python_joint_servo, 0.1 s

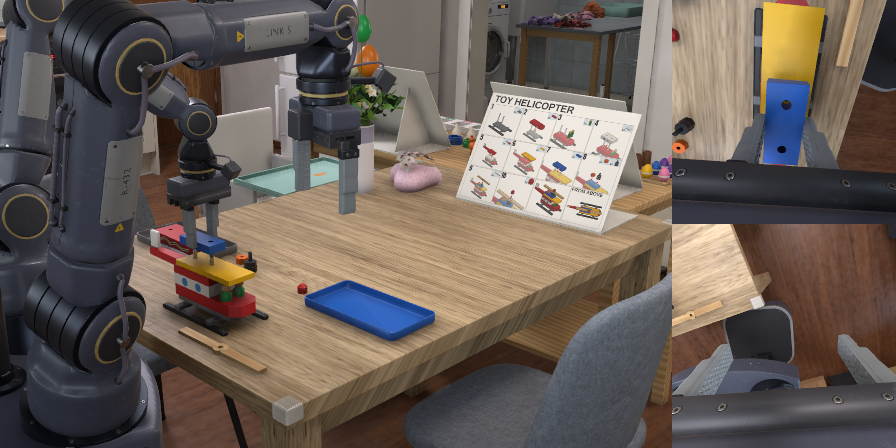R joints -24 5 -6 90 -18 91 19, 385 -203 357, 0 0 -100, 0 -100 0, 110. L joints 5 15 -1 114 -25 52 -63, 393 275 144, 0 0 -100, -96 -27 0, 37. Torso joints 465. Base. Camera -161 -1186 693, 47 82 -32, 87 -50 0
right.servo_j([-0.417, 0.094, -0.100, 1.578, -0.323, 1.583, 0.331])
right.gripper.move(0.110)
left.servo_j([0.082, 0.267, -0.013, 1.985, -0.445, 0.900, -1.108])
left.gripper.move(0.037)
torso.move(0.465)
base.move(0.000, 0.000, 0.000)

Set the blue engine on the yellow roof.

left.servo_j([0.086, 0.278, -0.017, 1.990, -0.449, 0.883, -1.107])
left.gripper.move(0.026)
